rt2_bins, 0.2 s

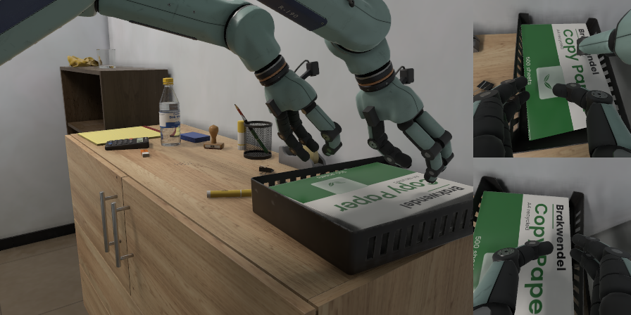R 865 -387 132, 51 -15 -84, -17 -98 7, 34, tips 0 -9 166, 15 47 178, -15 47 179. L 790 -249 144, 54 -25 -80, -23 -96 15, 46, tips 0 12 168, 15 -56 180, -15 -56 180. Camera 162 -713 325, 63 73 -25, 76 -65 0

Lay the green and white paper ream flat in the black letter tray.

0 118 128 149 128 128 128 124 128 122 130 128 133 128 128 133 128 115 144 147 128 128 128 97 128 134 129 128 122 128 128 123 127
